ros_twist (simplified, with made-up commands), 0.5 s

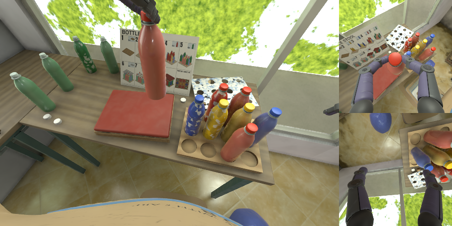R 331 -404 1127, 14 -5 -99, 29 96 0, 126, tips 0 -74 146, 0 74 147. L 404 105 1285, 56 -45 -70, -63 -77 0, 24, tips 0 20 146, 0 -21 146. Base. Head 9 53. Camera 92 11 1389, 60 10 -80, 16 -99 0

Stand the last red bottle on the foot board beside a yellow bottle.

right_twist: {linear: {x: 0.000, y: -0.001, z: 0.000}, angular: {x: 0.00, y: 0.00, z: 0.00}}
right_gripper: {position: 0.126}
right_thumb: {thumb_x: 0.000, thumb_y: 0.000, thumb_z: 0.000}
right_index: {index_x: 0.000, index_y: 0.000, index_z: 0.000}
left_twist: {linear: {x: -0.061, y: -0.227, z: -0.002}, angular: {x: 0.00, y: 0.00, z: -0.68}}
left_gripper: {position: 0.010}
left_thumb: {thumb_x: 0.000, thumb_y: 0.000, thumb_z: 0.000}
left_index: {index_x: 0.000, index_y: 0.000, index_z: 0.000}
cmd_vel: {linear: {x: 0.000, y: 0.000}, angular: {z: 0.000}}
head: {pan: 0.00, tilt: 0.00}
